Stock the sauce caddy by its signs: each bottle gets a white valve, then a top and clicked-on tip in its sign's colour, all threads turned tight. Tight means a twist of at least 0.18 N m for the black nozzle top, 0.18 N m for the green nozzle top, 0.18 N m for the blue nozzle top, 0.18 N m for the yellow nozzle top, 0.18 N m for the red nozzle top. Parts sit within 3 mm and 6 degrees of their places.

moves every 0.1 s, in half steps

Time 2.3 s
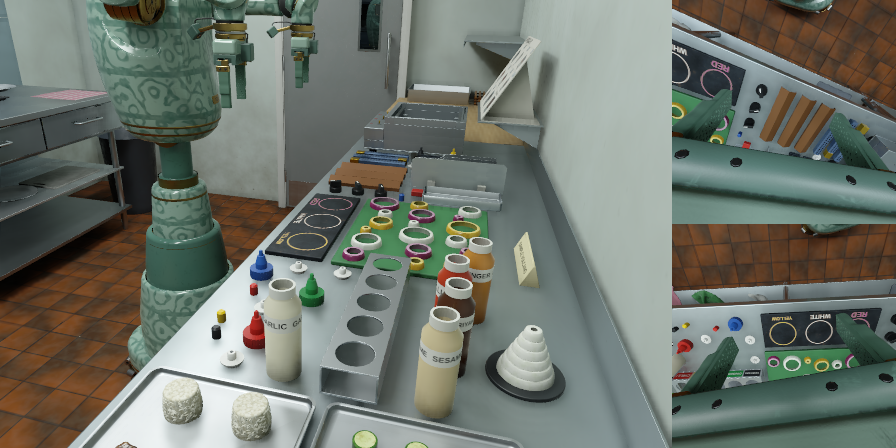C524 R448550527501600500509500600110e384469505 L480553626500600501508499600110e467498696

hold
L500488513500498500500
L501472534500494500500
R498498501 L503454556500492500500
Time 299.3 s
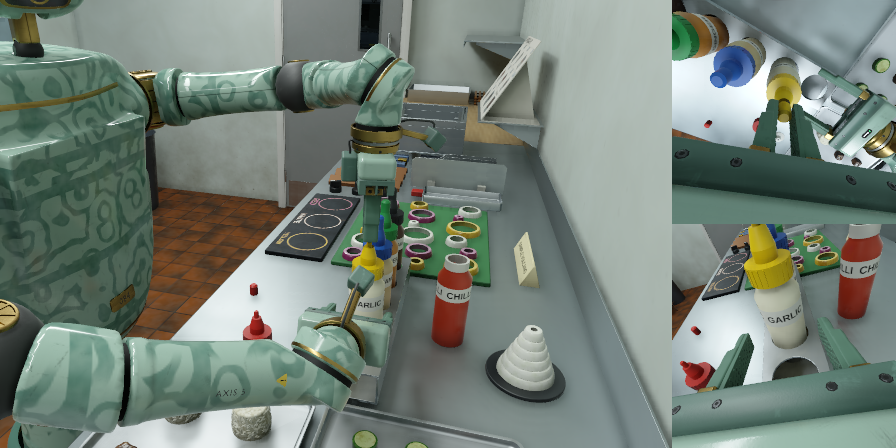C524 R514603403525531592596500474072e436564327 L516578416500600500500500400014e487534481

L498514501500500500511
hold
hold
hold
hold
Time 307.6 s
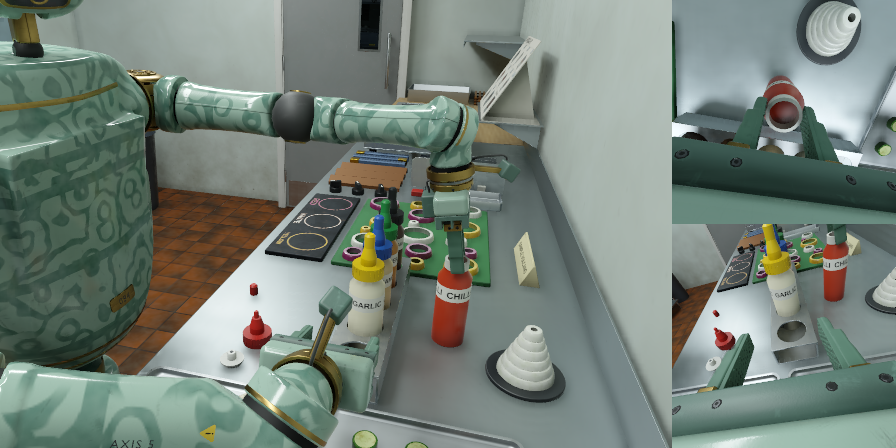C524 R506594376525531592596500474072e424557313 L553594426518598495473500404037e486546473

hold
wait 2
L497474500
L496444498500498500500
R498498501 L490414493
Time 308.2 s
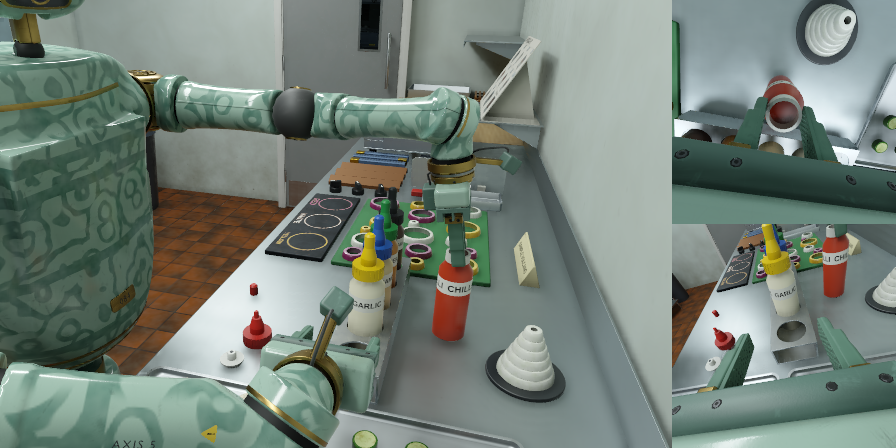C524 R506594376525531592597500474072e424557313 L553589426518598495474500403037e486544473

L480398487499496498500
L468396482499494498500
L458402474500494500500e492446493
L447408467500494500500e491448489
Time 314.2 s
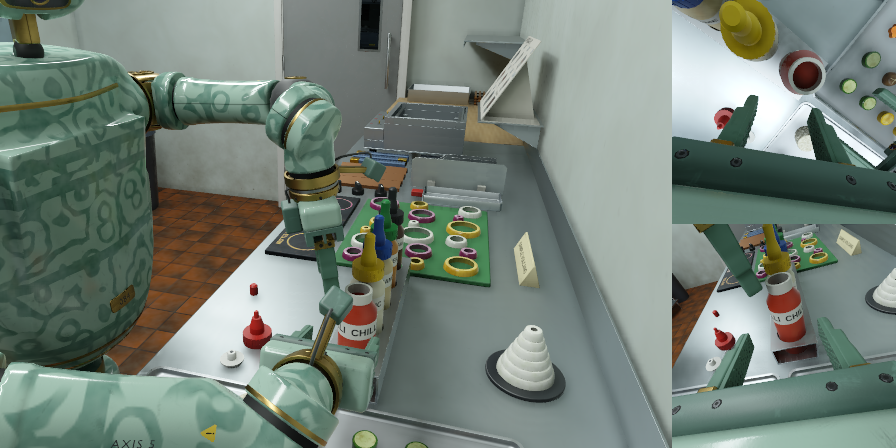C524 R506594376525531592597500474072e424557313 L500589401515599502518499402056e485540472

L416532519499462511500
L416532519497462510500
L416532519497464510500
L416534519497464510500
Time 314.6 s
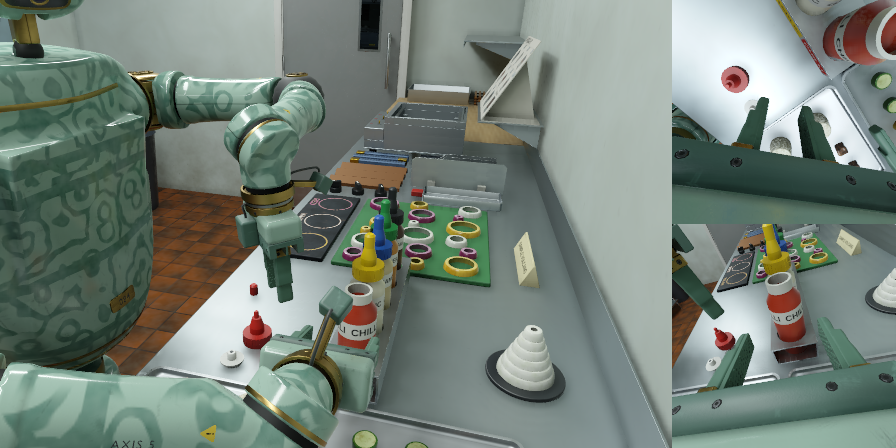C524 R506594376525531592597500474072e424557313 L483596405508600503544499410034e486539475

L418538518497464510500
L424552516496464508500
L437570513496468508500
L457574510495476506500
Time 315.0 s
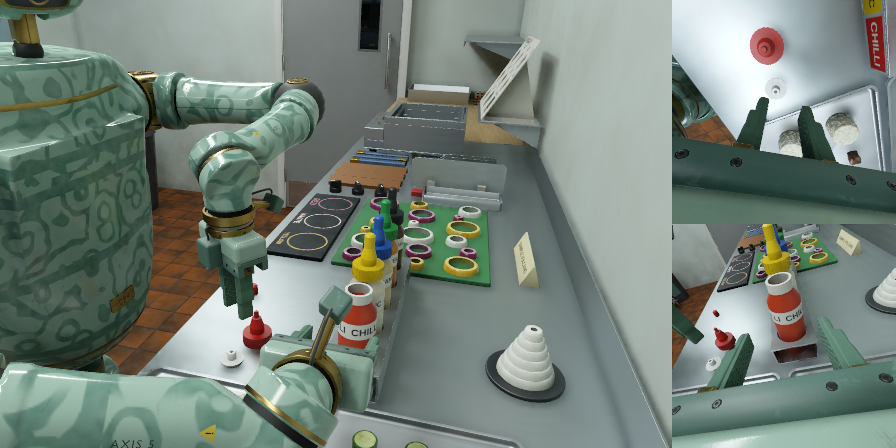C524 R506594376525531592597500474072e424557313 L468607408502600501565500424034e486543476

L478564504496486505500
L491542502500492503500
L497518500
hold
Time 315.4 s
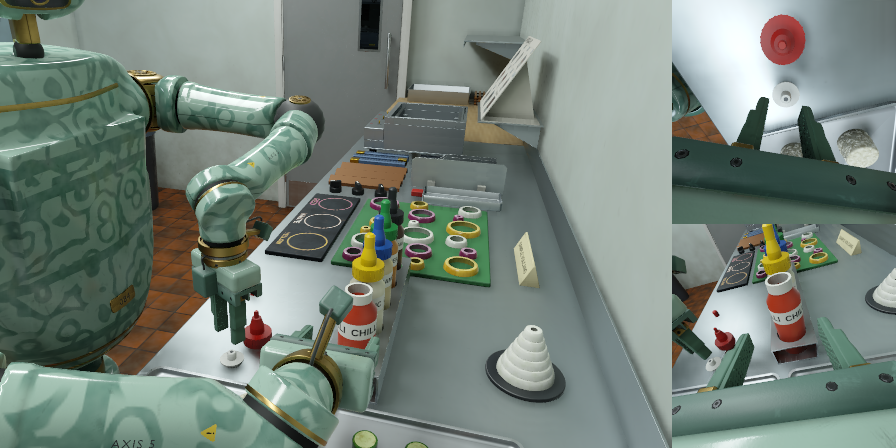C524 R506594376525531592596500474072e424557313 L465617409500600500571500429034e486550476

hold
hold
L500518500
L500538497
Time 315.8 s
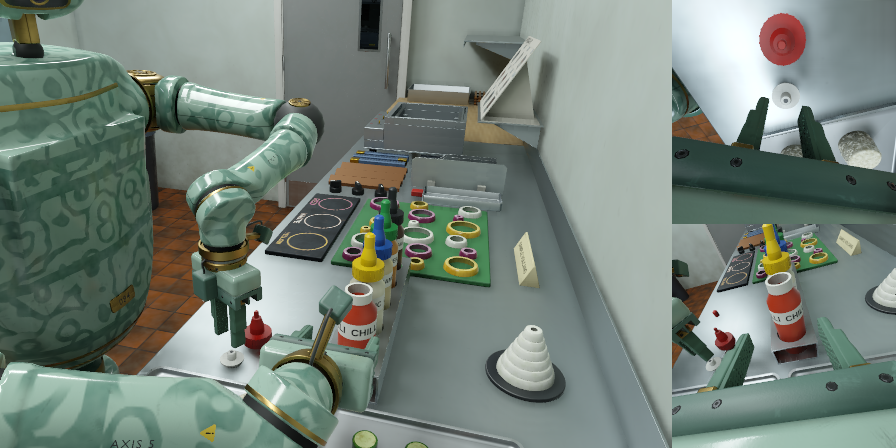C524 R506594376525531592596500474072e424557313 L465619408500600500571500429034e486551476

L500546497
L500542497497500500500
L499526498
hold
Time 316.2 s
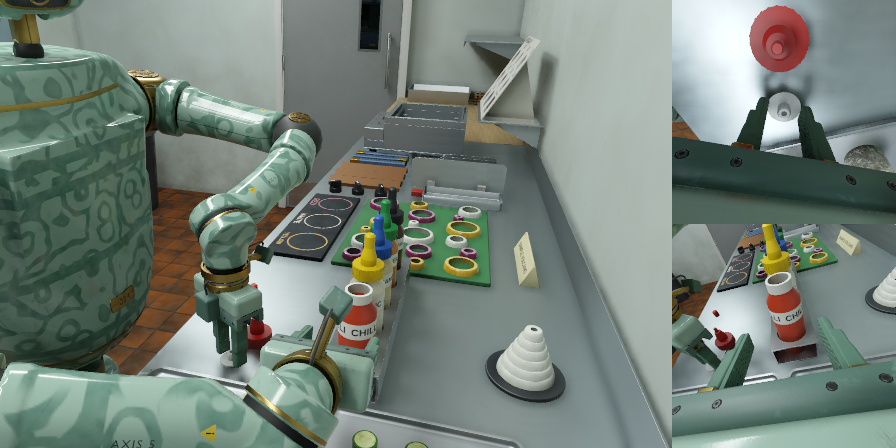C524 R506594376525531592596500474072e424557313 L465627408500600499571499429034e485557476

hold
L500498500500500500476
hold
hold
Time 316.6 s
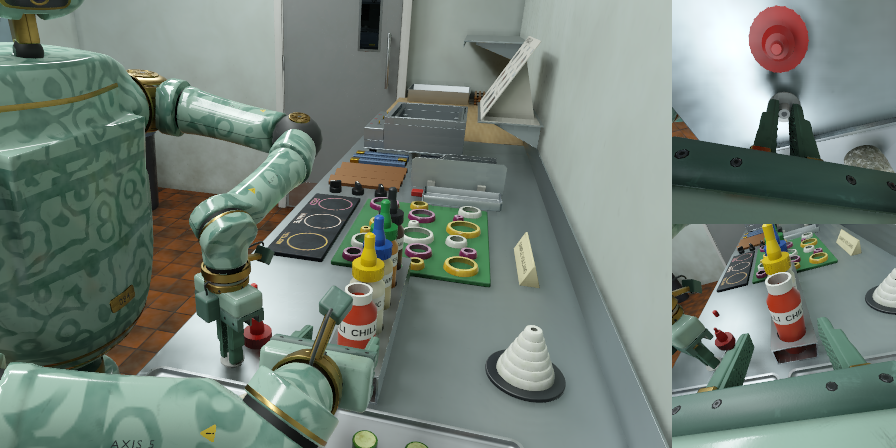C524 R506594376525531592596500474072e424557313 L465627408500600499571499429013e485557476

hold
L498500501500500500496
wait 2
L500470500500494500500
L503440500500488500500
L509412498500478500500
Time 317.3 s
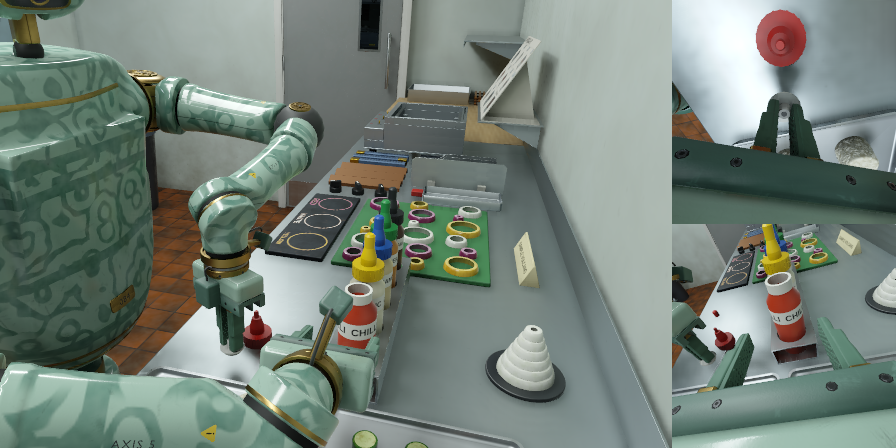C524 R506594376525531592597500474072e424557313 L466619408500600499575499434013e486552476

L518400497501470502500
L532402493503466500500
L546412490503464500500
L555424486500462500500
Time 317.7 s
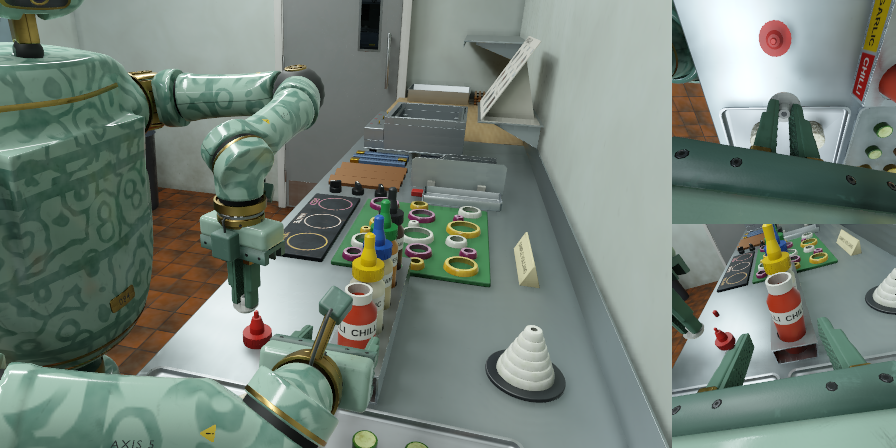C524 R506594376525531592596500474072e424557313 L473599406500600500589500455013e486536476

L561438484500460500500
L568450483500460500500
L574458481500460500500
L575462480500462500500
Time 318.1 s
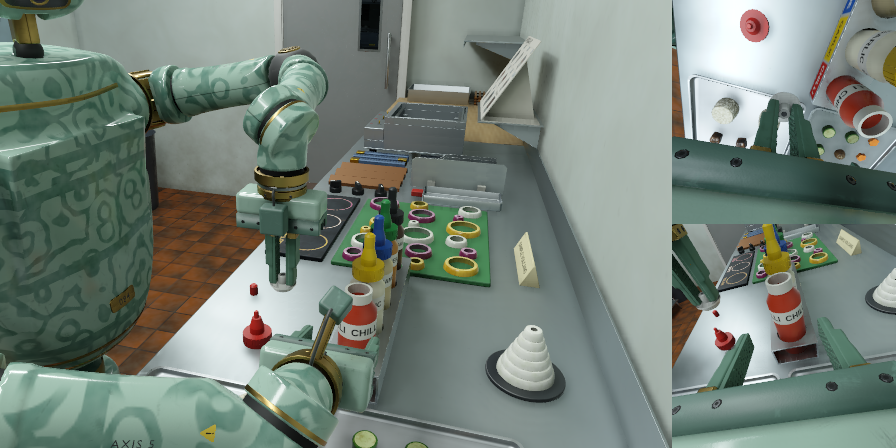C524 R506594376525531592596500474072e424557313 L488588402499600500598501483013e485529475

L575464480500462500500
L574464481500462497500
L574466481500462497500
L574470481500462497500
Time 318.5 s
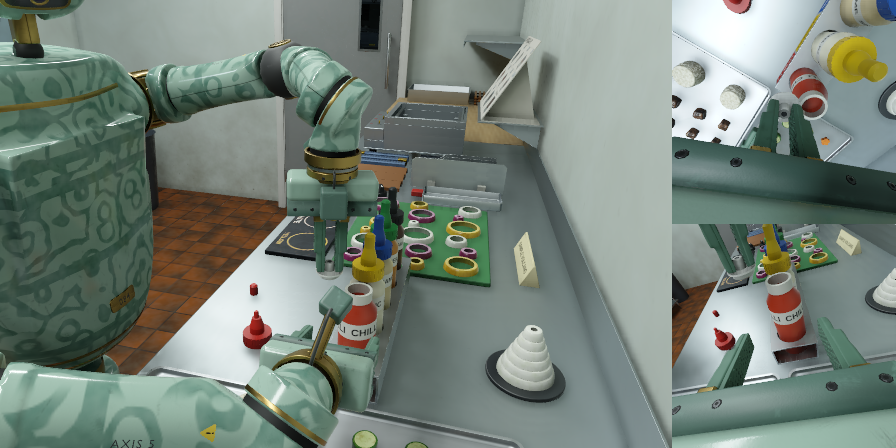C524 R506594376525531592596500474072e424557313 L504581398499600500599501511013e482526468

L569480482499466498500
L546504488499476498500
L524526495500488500500
L507524500502496499500
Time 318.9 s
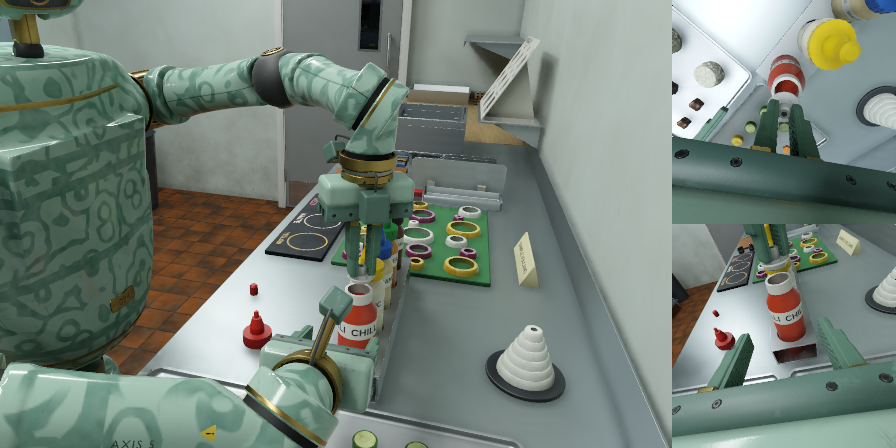C524 R506594376525531592596500474072e424557313 L513582396499600500597501525013e480528461

hold
hold
hold
L496502508
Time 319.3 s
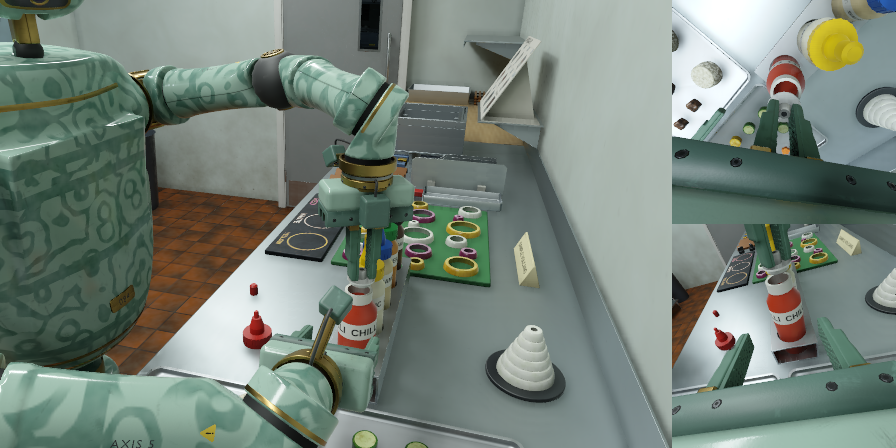C524 R506594376525531592596500474072e424557313 L513583396500600500597500526013e480529460

L494506515
L497512512
L499518506
L498520501
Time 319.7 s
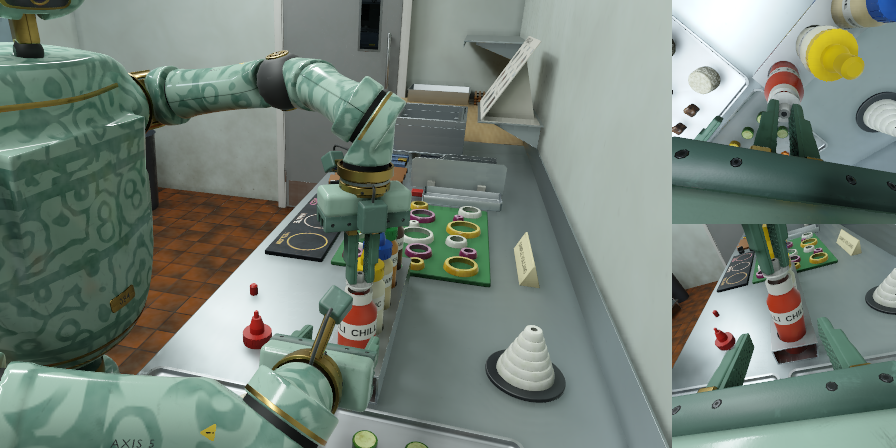C524 R506594376525531592596500474072e424557313 L512586398500600500597500526013e481530463

L497520500
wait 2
L500500500
hold
L498500501499500498517
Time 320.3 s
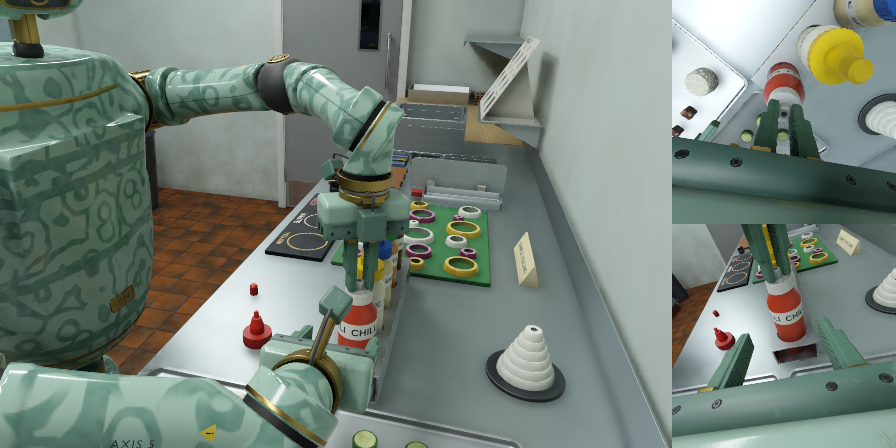C524 R506594376525531592596500474072e424557313 L512588398500600500597500526013e481531463

hold
hold
L500498500
R497502500 L500494500
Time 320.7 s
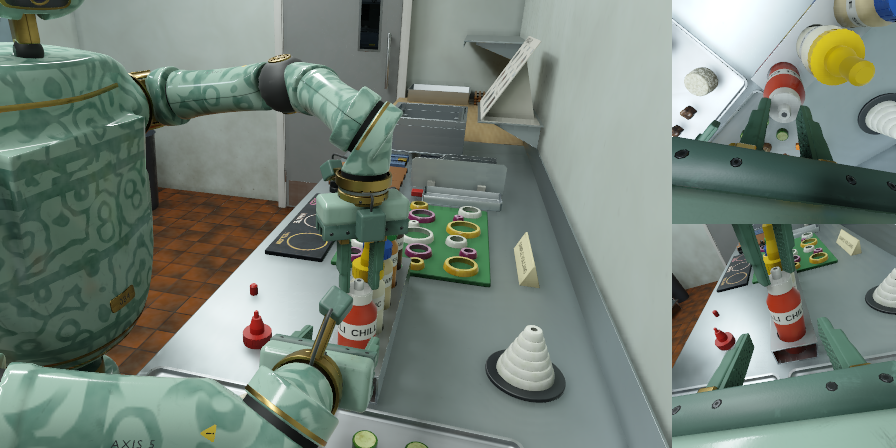C524 R506594376525531592596500474072e424557313 L512588398501600500597499526030e482531464

R496514495 L498476501
R498530491 L491464504
R498538494 L467486520500494500500
R499534498 L442522537501488502538
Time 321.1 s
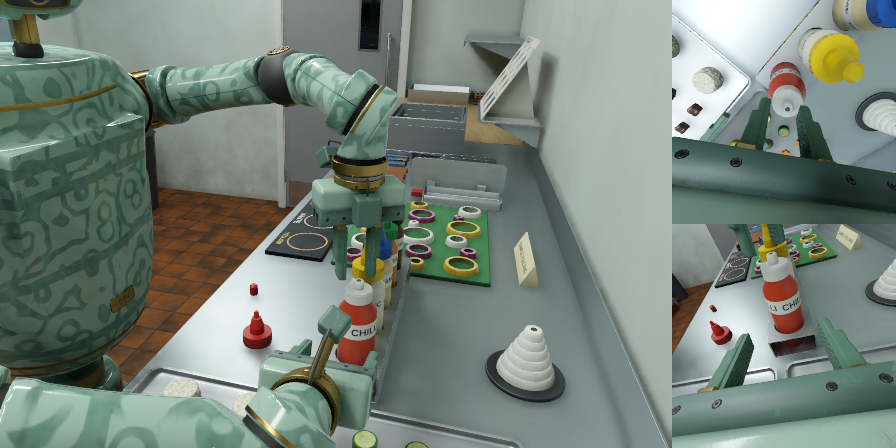C524 R506599374525531592596500474072e424560314 L510584400501600500596499527030e482528467

R498522501 L429542549500486503500
L423548551498486501500
L420552551500486500500
L422552550501486502500
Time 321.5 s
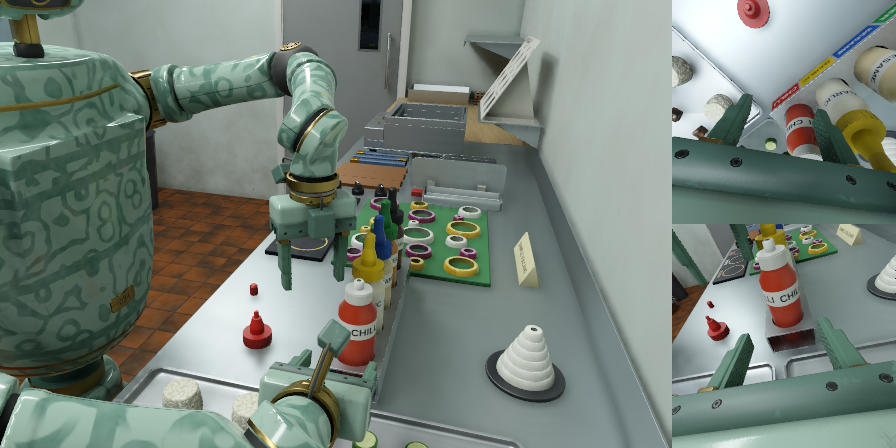C524 R506602374525531592597500474072e424562315 L494594410501600499593499537068e485527480

L422554550500486503500
L422554550500486503500
L425556547501486502500
L438556540501488502500
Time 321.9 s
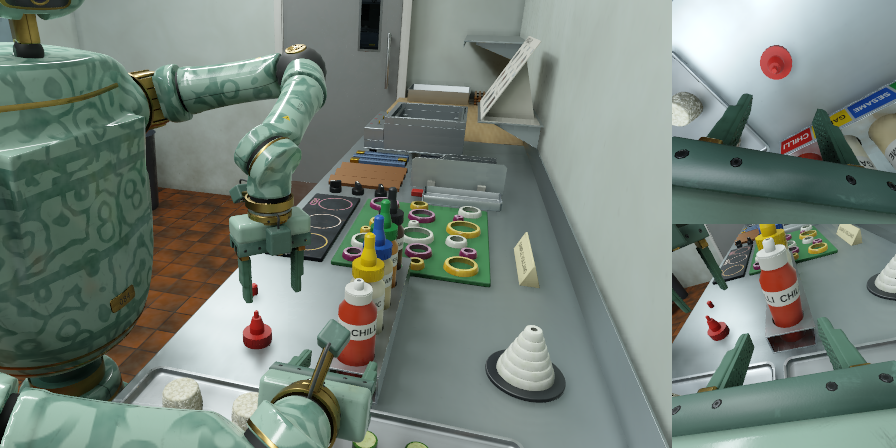C524 R506602374525531592597500474072e424562315 L479606420501600499589500546068e487529488

L458554524501492502500
L480546513
L492526503
L498508501
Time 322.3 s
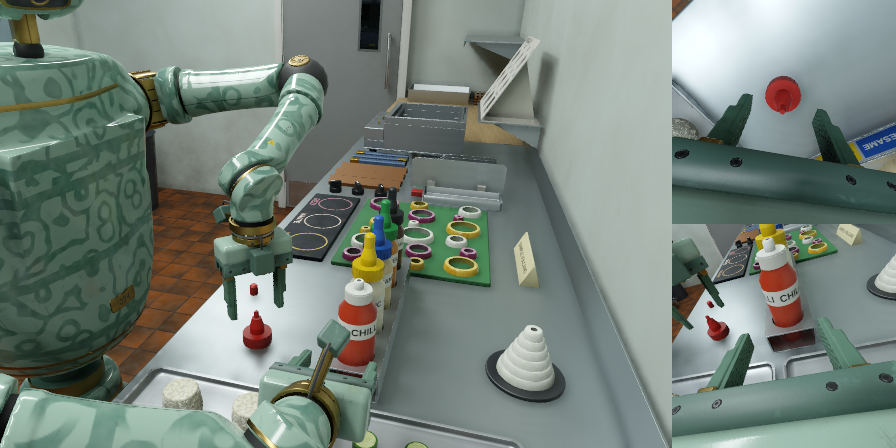C524 R506602374525531592597500474072e424562314 L473615423500600500587500549068e487534488

R498498501
hold
L500500500
L499514498
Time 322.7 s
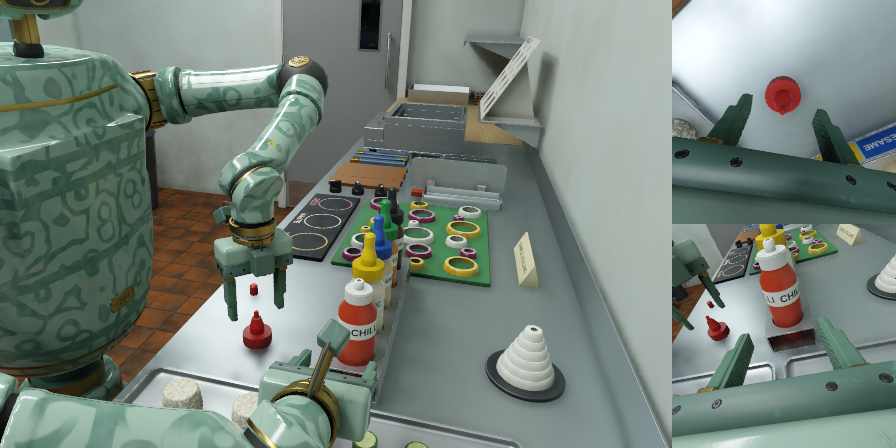C524 R506602374525531592597500474072e424562314 L473616423500600500587500549068e487534488

L499530498
L499540498
L499542498
L499540498
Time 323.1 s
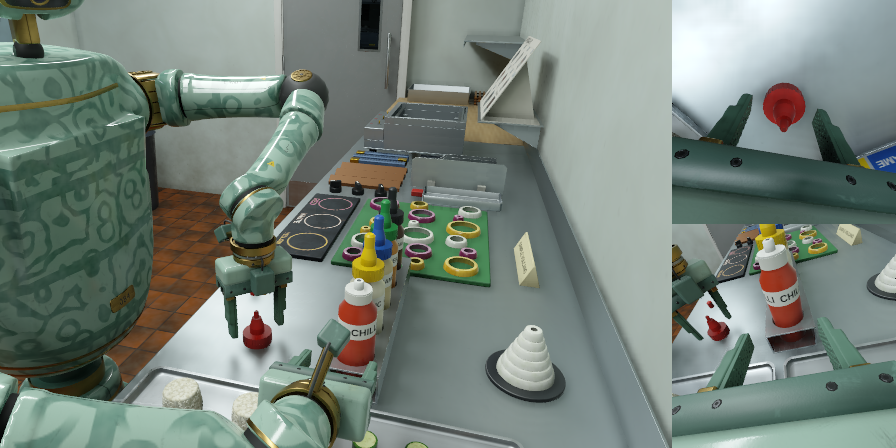C524 R506602374525531592596500474072e424562314 L473624423500600500587500549068e488539486

L500534500
L500520500
L500506500
hold
L498500501498500501469
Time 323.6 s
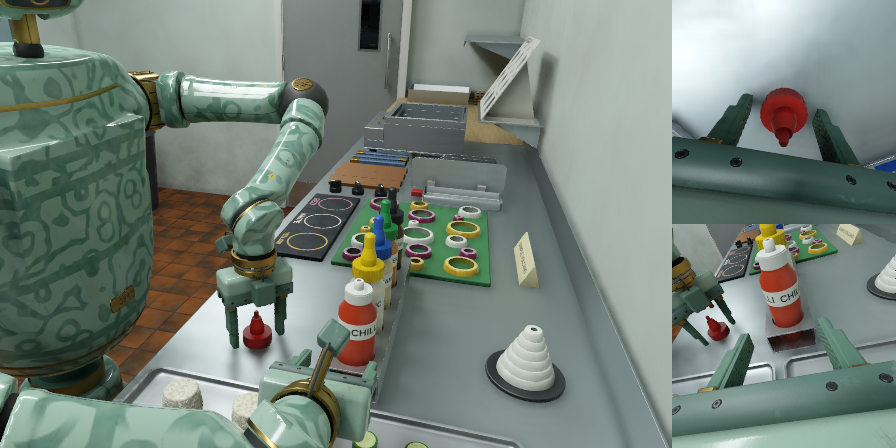C524 R506602374525531592597500474072e424562314 L473628422500600500587500549068e488543486

hold
L500498500
hold
hold
hold
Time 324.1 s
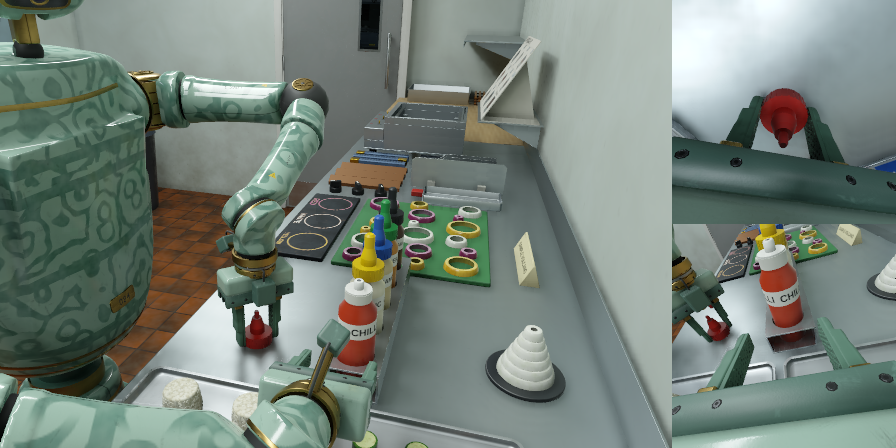C524 R506602374525531592596500474072e424562314 L473628422500600500587501549046e488543486

L498472501500490500500
L500440500502480499500
L506418498502470499500
L511414494500464500500
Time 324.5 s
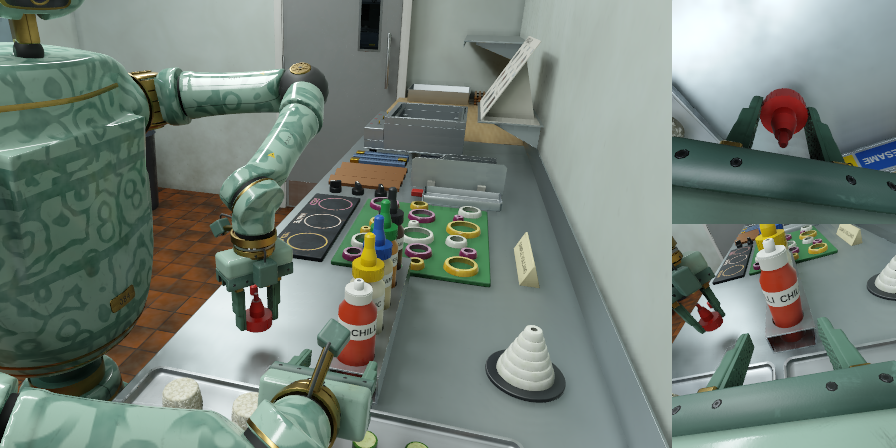C524 R506602374525531592597500474072e424562314 L474618422500600500580500560046e487535487

L518420491500462500500
L524428489501460502500
L529438485501460502500
L532446483500462500500
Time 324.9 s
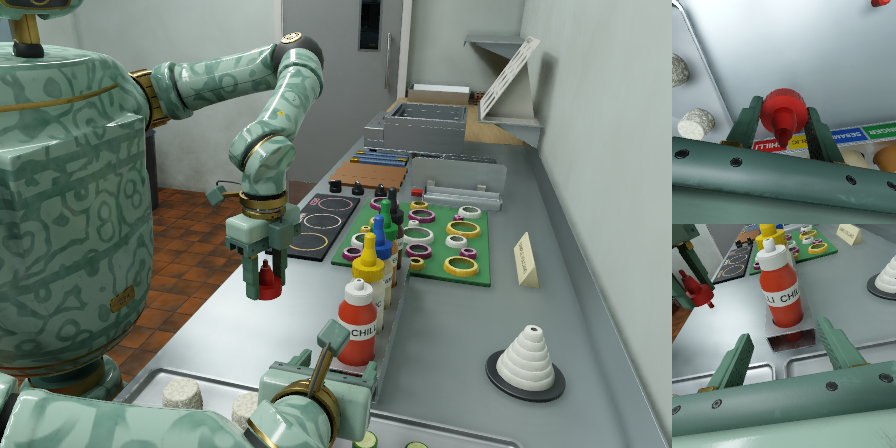C524 R506602374525531592597500474072e424562315 L479602420500600500559500581046e485523487

L538452481500462500500
L540458480500460500500
L540464480500460500500
L543468477499460498500
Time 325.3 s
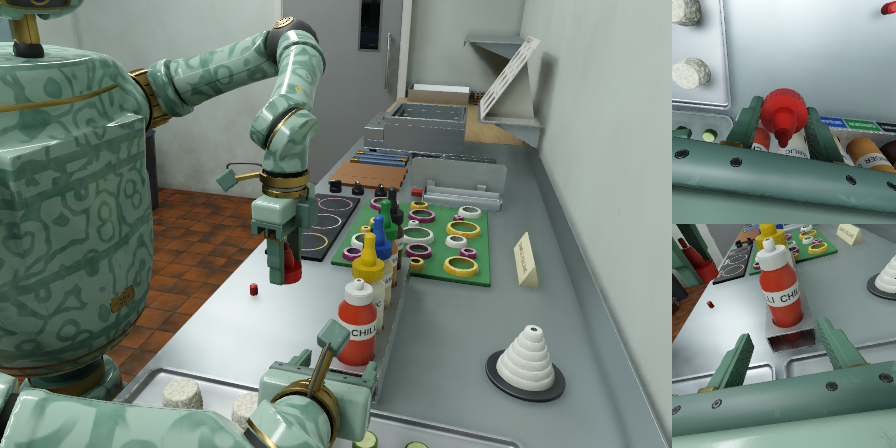C524 R506602374525531592597500474072e424562314 L487593416500600500533500594046e483517484

L543472477500462500500
L545472476502462499500
L547472476502460499500
L546472475499460498500
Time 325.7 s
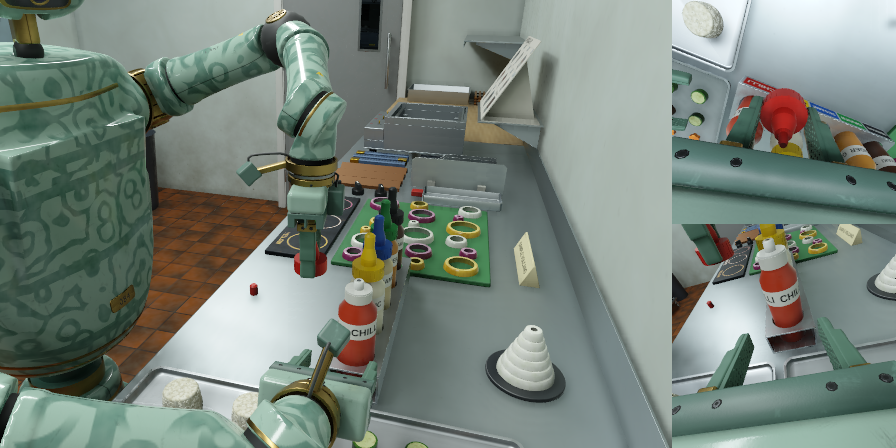C524 R506602374525531592596500474072e424562314 L497587411500600500505500600046e481514478

L545474476499462498500
R500500503 L544474479500462500500e497510470
R503500518 L546472478500460500500e500518470
R508502534 L545474476499460498500e500522467
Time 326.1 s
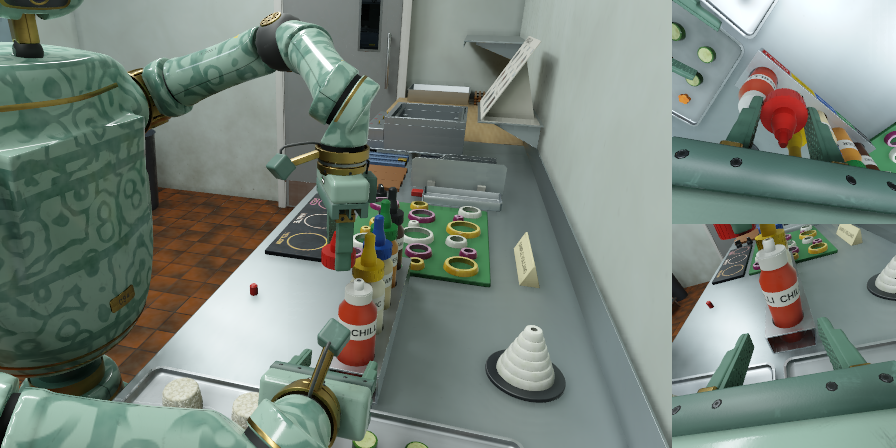C524 R506603375525531592596500474072e425562315 L506581406499600500476500597046e480516472

R513502550 L545478476499462498500e499528463
R515504559 L543488477500464500500e498538458
R513504550 L531508484502474499500e501540472
R510502536e515500513 L516526491500486497500
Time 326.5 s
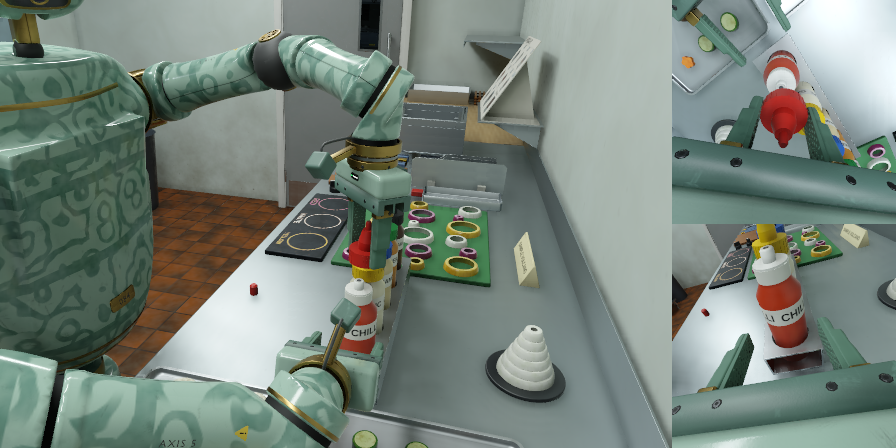C524 R509604386525531592597500474072e429563319 L515579401499600500453500588046e480523464

R505500519 L505520496499494498500
L500506500
R497502502 L498502501
hold
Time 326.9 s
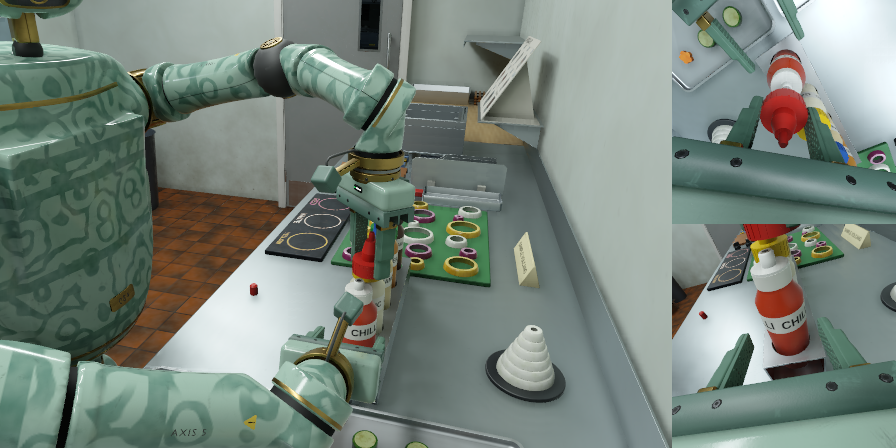C524 R510604389525531592597500474072e430563320 L516582401500600499450501587046e480525464

hold
hold
R504506515 L490504497
R510512530 L484512492
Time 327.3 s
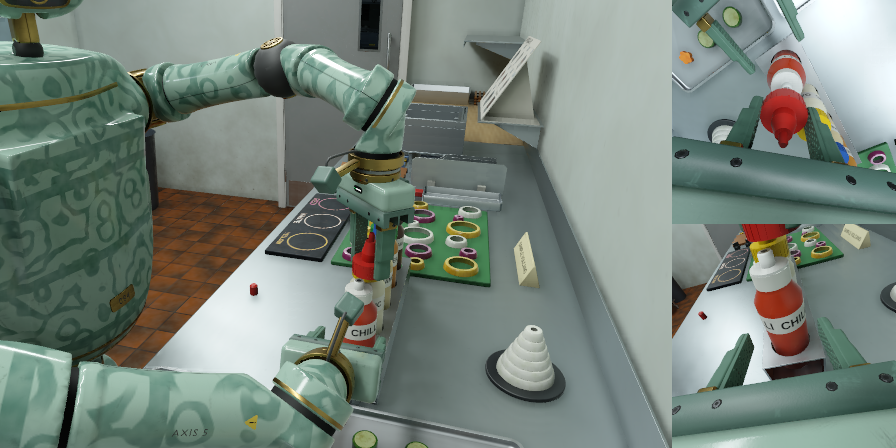C524 R510604390525531592597500474072e431563321 L515583400500600499450501587046e480525464

R514516537 L483514491
R512514539 L483514491
R508512537 L488514494
R507510532 L496514498
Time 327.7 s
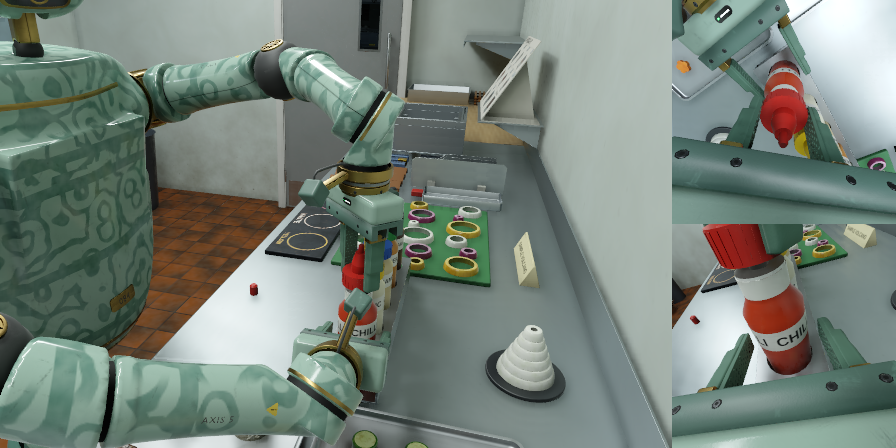C524 R513608398525531592597500474072e435566326 L512586398500600500450500587046e480526463

R505504519 L500516500
L500514500
L498508501
hold
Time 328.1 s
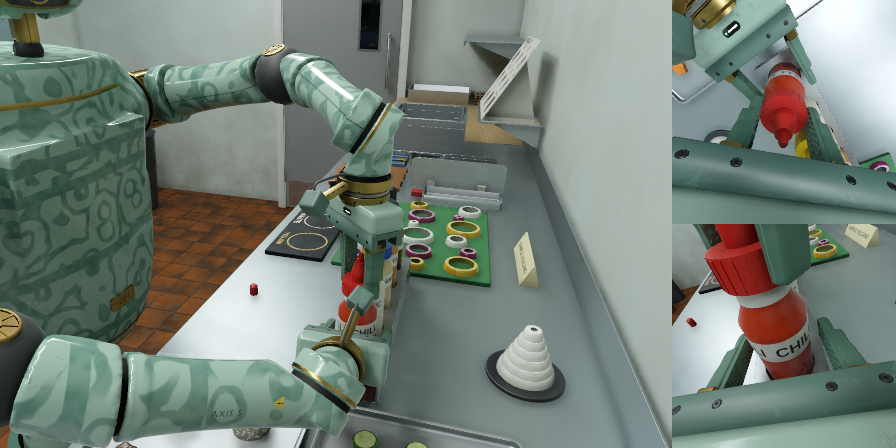C524 R513608400525531592597500474072e435567327 L512589398500600499451500587046e481527463

hold
hold
R499500498500500500475 L499504498500500500504
L499510498500508500500
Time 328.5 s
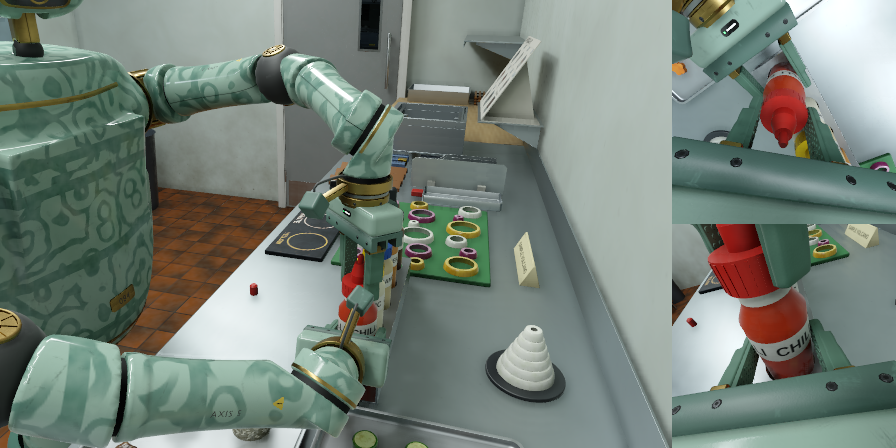C524 R513608400525531592597500474053e435567327 L513590398500600500451501587046e481528463

R498500501 L498508501500546500500
L498504501500586500500
L498502501500608500500
L498502501500616500500
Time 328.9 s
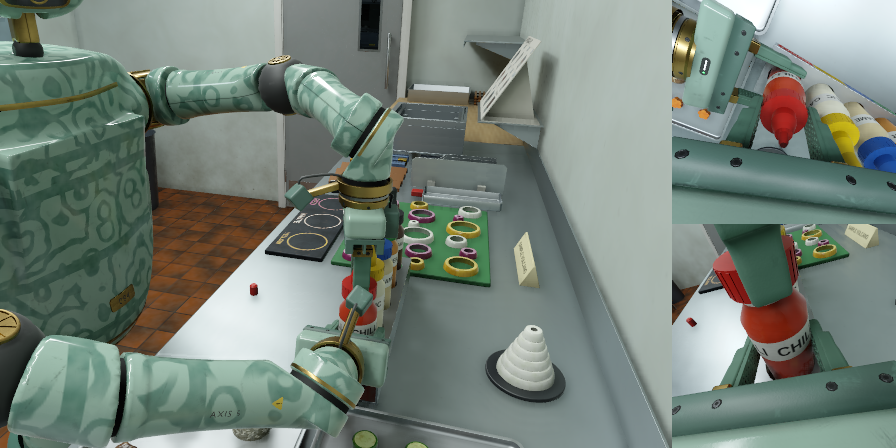C524 R513608400525531592596500474052e435567327 L512590398500600500510500599046e482532464

L498502501500616500500
L498502501500614500500
L500502500499614498500
L499502498499614498500
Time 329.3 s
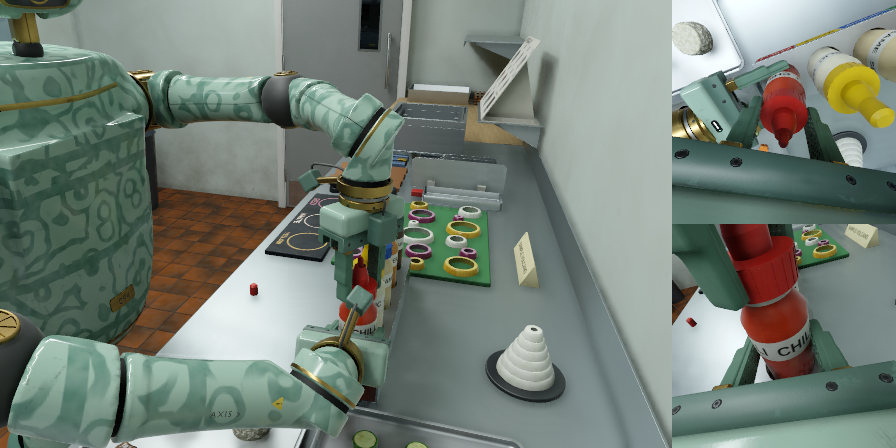C524 R513608400525531592596500474052e435567327 L512590398500600500580500560046e483537464

L497502500499612498500
L498502501499614498500
L500502500500616500500
L500502500500616500500
